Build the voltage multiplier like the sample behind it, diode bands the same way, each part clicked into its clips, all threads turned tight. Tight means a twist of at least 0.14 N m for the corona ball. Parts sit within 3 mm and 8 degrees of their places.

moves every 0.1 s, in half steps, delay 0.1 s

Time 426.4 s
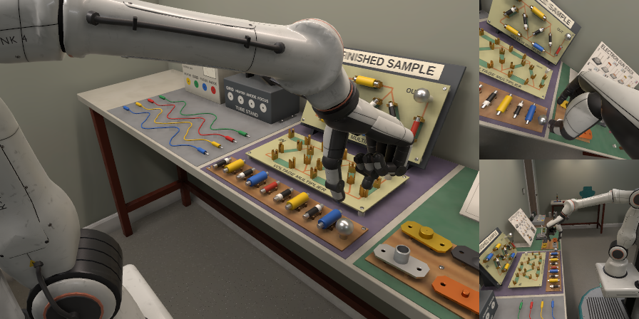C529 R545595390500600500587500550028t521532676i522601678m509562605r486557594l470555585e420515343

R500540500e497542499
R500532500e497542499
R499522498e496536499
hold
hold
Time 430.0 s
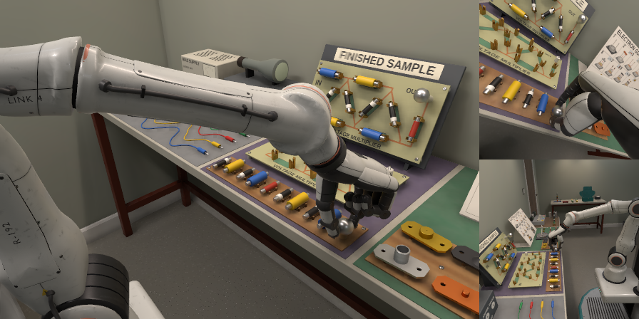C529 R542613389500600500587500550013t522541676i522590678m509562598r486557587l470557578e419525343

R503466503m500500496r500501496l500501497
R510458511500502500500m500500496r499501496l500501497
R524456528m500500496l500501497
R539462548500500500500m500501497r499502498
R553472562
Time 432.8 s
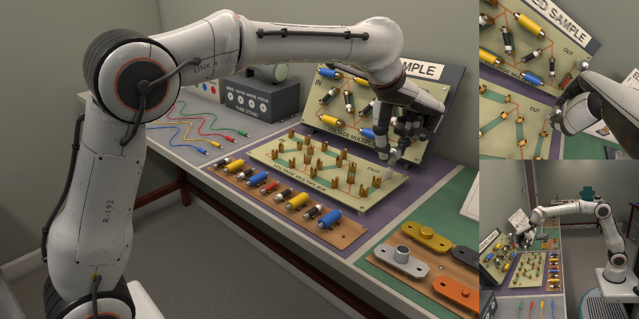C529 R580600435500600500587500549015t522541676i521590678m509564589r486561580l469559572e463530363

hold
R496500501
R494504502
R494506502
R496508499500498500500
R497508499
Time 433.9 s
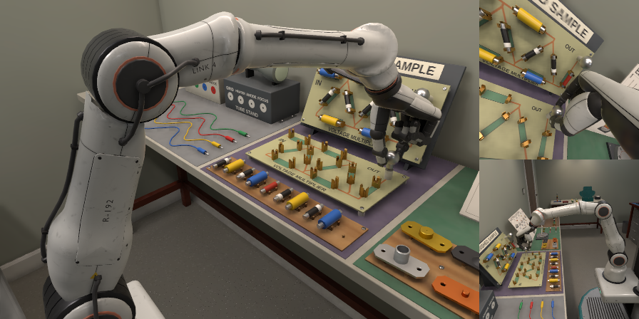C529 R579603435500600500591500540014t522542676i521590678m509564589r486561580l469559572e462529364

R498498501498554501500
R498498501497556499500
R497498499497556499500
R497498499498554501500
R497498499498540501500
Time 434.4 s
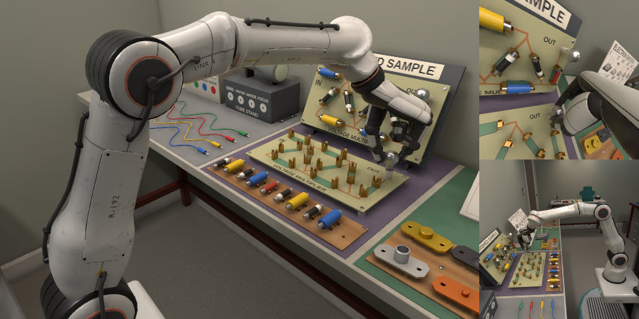C529 R579603435500600501599500490014t521541676i522590678m509564589r486561579l469559572e464532370

R498498501498524501500
R497498499498512501500
hold
hold
Rt500509498i501490498
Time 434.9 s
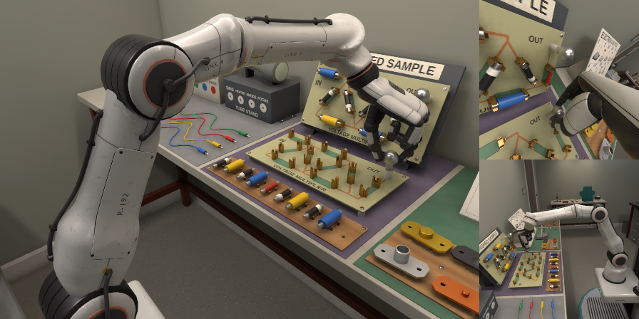C529 R579603435500600500596500474014t521541676i522590678m509564589r486561579l469559572e466533373

Rt500503499i500497499
Rt500499500i500501500
Rt500498500
Rt500498500i500501500
Rt500498500i500502500
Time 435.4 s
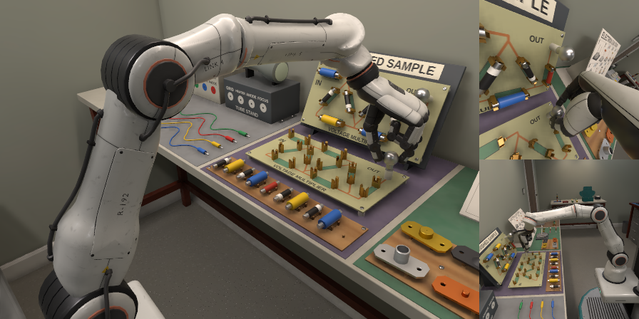C529 R579603435500600500597500474018t521539676i521592678m509564589r486561579l469559572e466533373

Rt500495500i500506500m500499502r500499502l500499502
Rt500493500i500508500m500501505r500500505
Rm500500507r500498505l501497507
Rm499500508r500495506l501499504
Rm499499508r500497506l501497505
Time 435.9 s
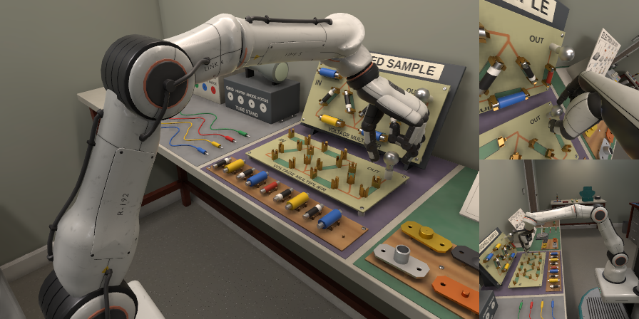C529 R579603435500600500597500474029t521532676i521601678m509564597r486558586l469556578e466533373

Rm500499504r500498505l501498504
R496498499m500500503
R482498504m500500503r500500503l501500502
R468496506l500501502
R468496498m500499502r500501502
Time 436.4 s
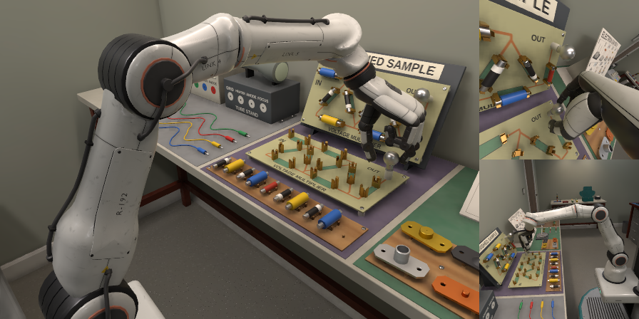C529 R577603436500600500597500474030t521532676i521603678m509563603r486556592l470555583e465533373

R472496486i500495499m500499502l500501502
R471498482501498502500i500489499
R467498484i501486498
R458498493500498500500i502484498
R456498508500496500500i503483498
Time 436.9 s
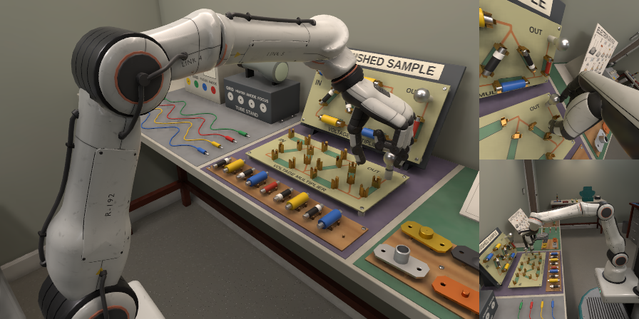C529 R570603432500600500597500474032t521532676i520608678m509562605r486557593l470556585e459529368

R476496529i503486498
R504498537i501496499
R517500532499498503500i499505501
R521500525501496502500i499509502
R527502516i498511502
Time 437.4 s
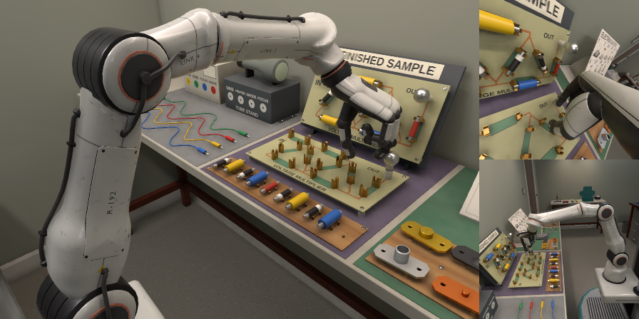C529 R567603440500600499597500477024t521532676i523593677m509562605r486557593l470556585e460530371

R533502510500498500500i498511502
R539500497500498500500i498512502
R539498483502498499500i498512501
R517498469i498508501
R489498461502498499500i499502500
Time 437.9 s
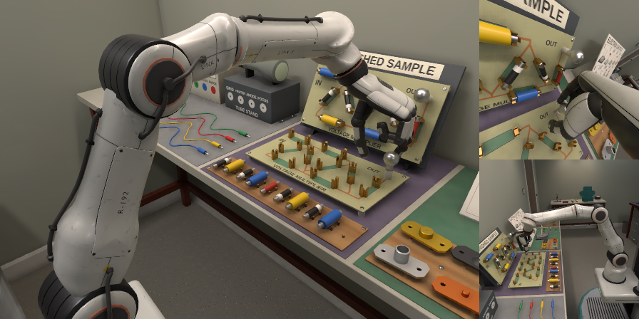C529 R575603439499600500598501479031t521532676i521607679m509562606r486557593l470556585e465533373

R480496467i500496499
R482498472499498498500i501490499
R479498475i501485499
R471496478i501483498
R458496489500498500500i502481498
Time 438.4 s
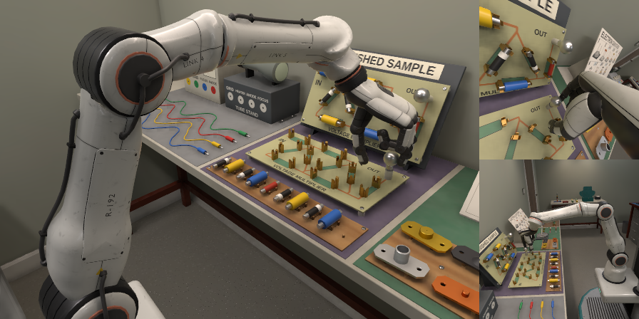C529 R572603432500600500598500481034t521532676i520611679m509562606r486557593l470556585e460529368

R453496505i503482498
R475498527i503486498
R502500537499498503500i500499500
R516500535499496503500i499507501
R518500528i499510502
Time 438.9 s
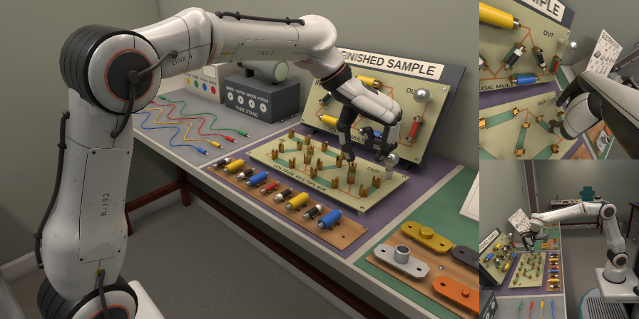C529 R566603438500600499598500483024t521532676i522592676m509562605r486557593l470556585e458529369

R523502520i499512502
R531502511502498499500i498512502
R540500499502496499500i498513502
R540498487i498512501
R518498471i498509500
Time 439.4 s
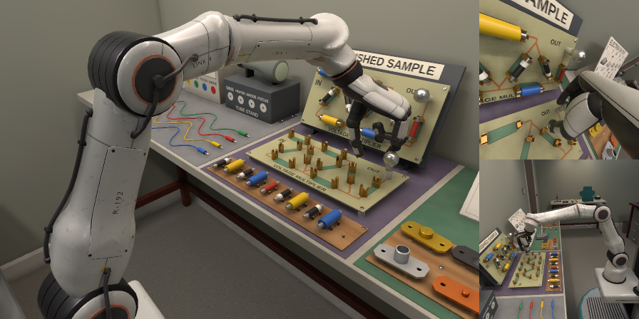C529 R575603441500600499599500485030t521532676i521605679m509562606r486557593l470556585e464532373

R491496461502498499500i499500500
R482494464i500495500
R484498472i501490499
R479498475500500500500i501485498
R471498478500498500500i501483498
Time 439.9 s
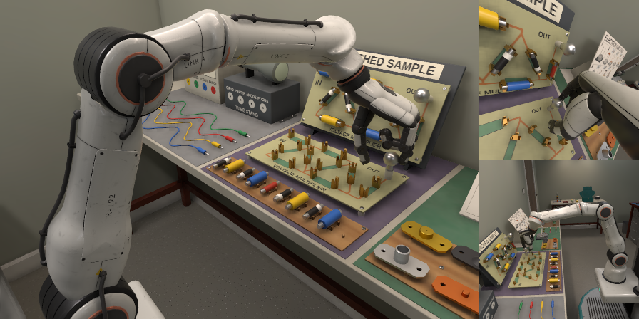C529 R573603433500600500599500486034t521532676i520613679m509562606r486557593l470556585e460530368

R460496488i502482498
R454496503500498500500i503482498
R473498526498496501500i503487498
R498500539i500499500
R513502538i499507501
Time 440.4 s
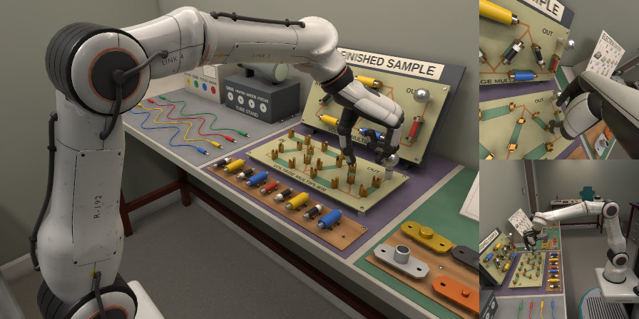C529 R565603435500600500599500488024t521532676i523592676m509562605r486557593l470556585e455528366

R518500528500498500500i499510502
R523500520502496499500i499511502
R530500513i498512502
R539500502500498500500i498513502
R540500489500498500500i498511501
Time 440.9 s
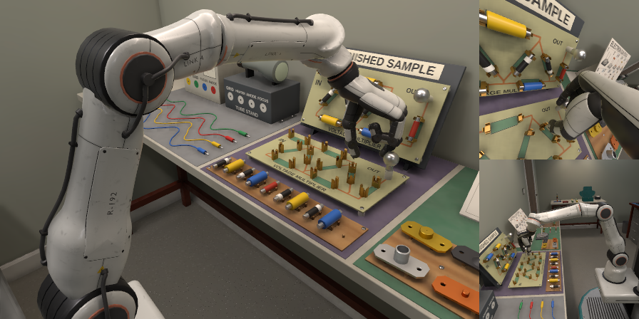C529 R572603441500600499600500491028t521532676i522600678m509562606r486557593l470556585e461531371

R520498472i498506500
R493496460502498499500i499500500
R483496463i500496499
R483498470i501490499
R481498475500498500500i501486499
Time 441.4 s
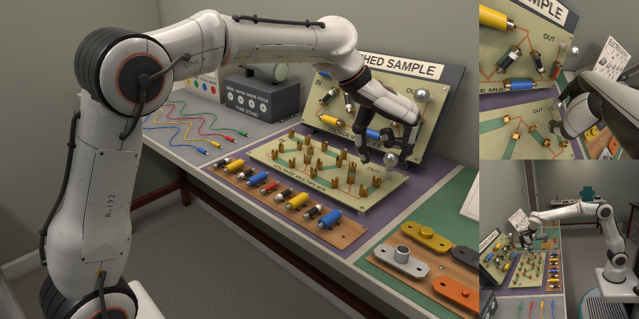C529 R573603433500600500600500492035t521532676i520613679m509562606r486557593l470556585e459529367

R473498475i502483498
R461498484i502481498
R454496496500498500500i503481498
R468496505i502487498
Ri500499500
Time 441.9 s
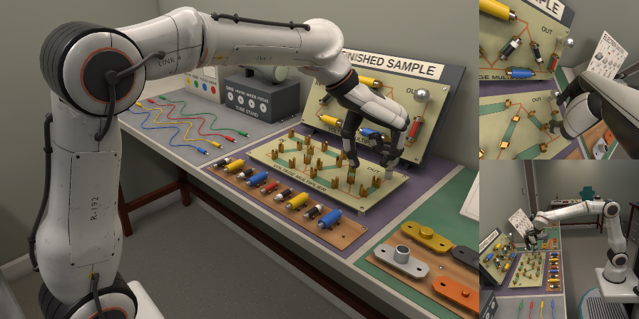C529 R565603430501600500600499494025t521532676i522594677m509562605r486557593l470556585e453527362

R497500499i499507501
Ri499508501
R500498500
R504498518
R506498536500498500500
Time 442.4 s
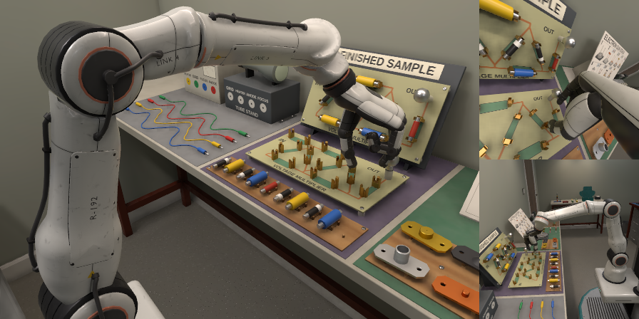C529 R565603432500600500600500494027t521532676i521598677m509562606r486557593l470556585e453527363

R511500540i500503501
R518502534500496500500i500507502
R525502523i499510502
R530502515501496502500i499512502
R539502504i498514502
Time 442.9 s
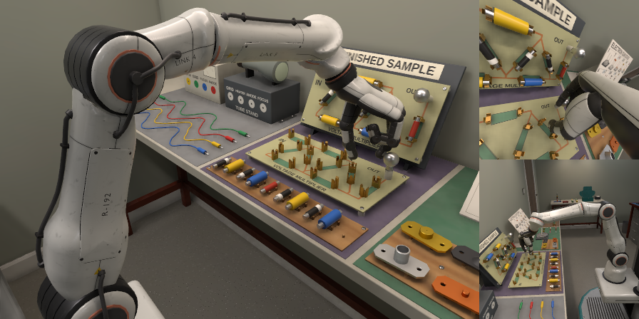C529 R568603440500600499600500496025t521532676i523594677m509562605r486557593l470556585e458529367

R539502491i498513501
R521498474502498499500i498509501
R495496461i499500500
R485496463501498497500i500494499
R486498471i501490499
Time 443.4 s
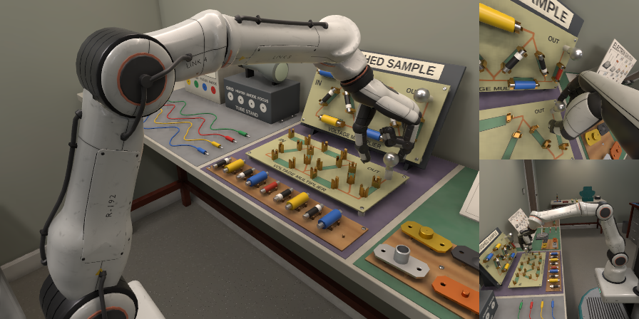C529 R574603435500600500600500499035t521532676i520613679m509562606r486557593l470556585e459529366

R482498472500500500500i501485498
R475498475500498500500i502483498
R461498486i502481498
R455498498500498500500i502482498
R470498523500496500500i502486498
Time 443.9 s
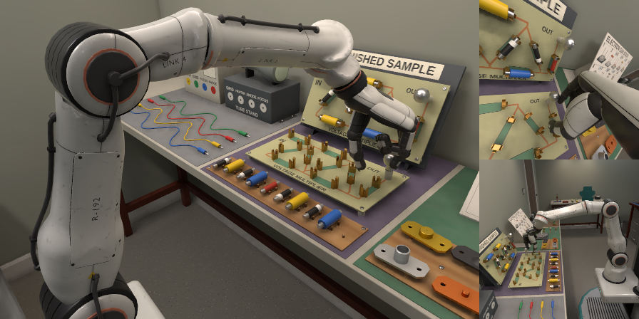C529 R567603429501600500600499500026t521532676i522596677m509562605r486557593l470556585e452526361

R494498538i500499500
R509500539499498503500i499507501
R512500530i499509501
R520500523500496500500i499511502
R529500516i499512502
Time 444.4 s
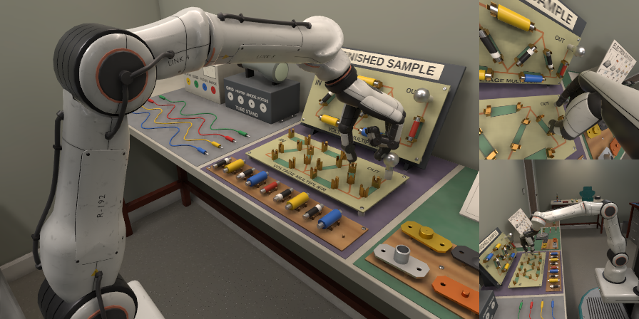C529 R568603439500600500600500502024t521532676i522593676m509562606r486557593l470556585e457528366

R538500506i498513502
R540500493500498500500i498512501
R521498474
R497498461i499502500
R488496464502498499500i500496500
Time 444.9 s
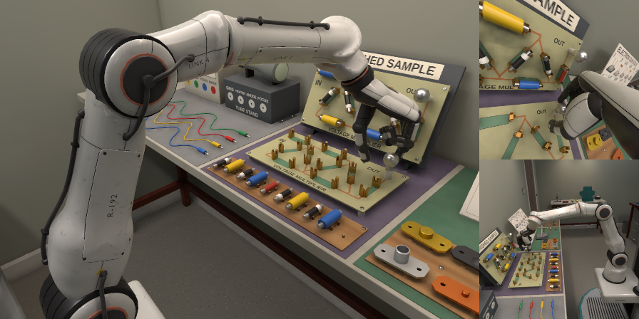C529 R574603436500600499600500504034t521532676i521611679m509562606r486557593l470556585e460529366

R490498470i500490499
R484498472500500500500i501485499
R476500472500500500500i501483499
R462498481500498500500i502481498
R454498496i503482498
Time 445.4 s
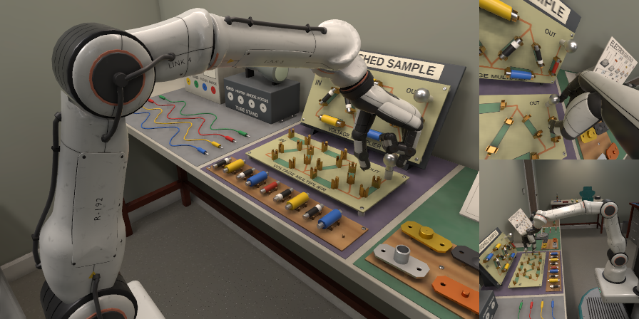C529 R570604428500600500600500505030t521532676i520604678m509562605r486557593l470556585e454527361

R471498520500496500500i502487498
R493500536i500499500
R505500539i499506501
R510498530500498500500i499509501
R518500523i499511502
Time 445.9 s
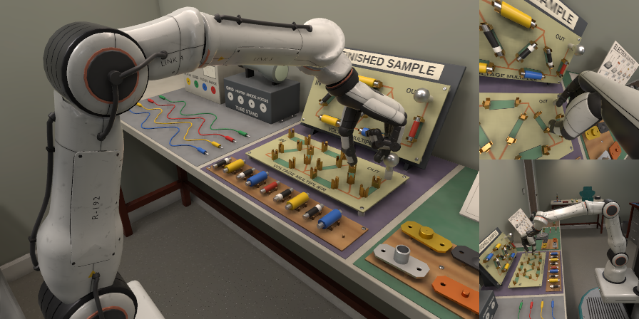C529 R566603436500600500600500507024t521532676i522592677m509562605r486557593l470556585e454527363

R527502518501498502500i499512502
R537498511i498515502
R541498497502498499500i498514501
R521498476501498497500
R499498460501498497500i499500500
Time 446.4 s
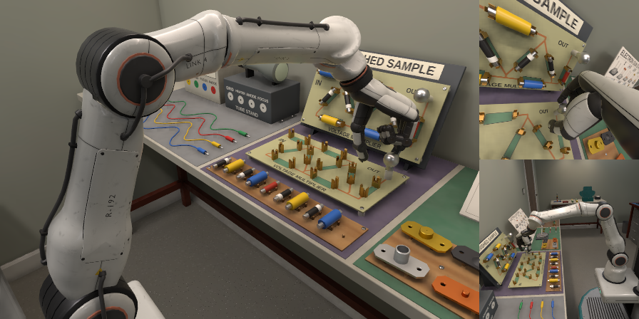C529 R574604439499600500600501509032t521532676i521607678m509562606r486557593l470556585e461530367

R491496461i500494500
R492498469500498500500i500490499
R486500471i501486499
R477500470i501483498
R463498477500498500500i502481498
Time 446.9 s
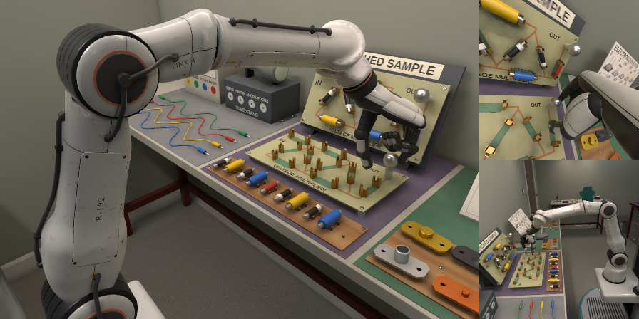C529 R573604430501600500599499511034t521532676i520613679m509562606r486557593l470556585e457527363

R454498490i502480498
R466498518501498502500i503483498
R489500537499498503500i500498500
R505500539i499507501
R509500533500498500500i499509501
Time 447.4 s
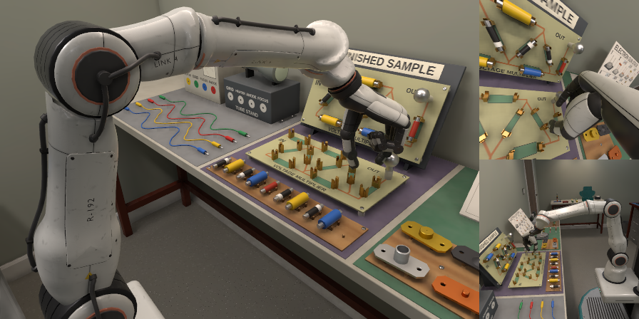C529 R566603434500600500599500513023t521532676i522591676m509562605r486557593l470556585e453526361

R517500526500496500500i499512502
R526502521i499513502
R539500516i498515502
R549498509i498513501
R545500483502500499500i499505500
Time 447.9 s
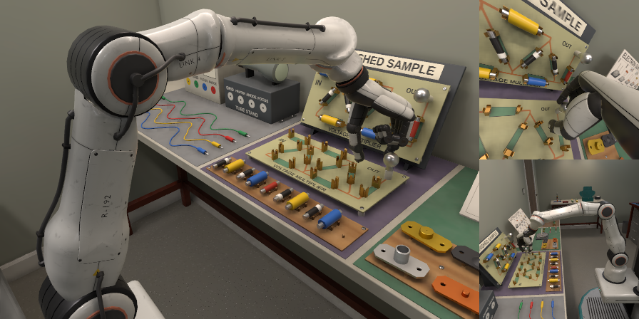C529 R574604440500600499599501515031t521532676i521606678m509562606r486557593l470556585e461530367

R532500464i500497500
R517498469i500494500
hold
hold
hold
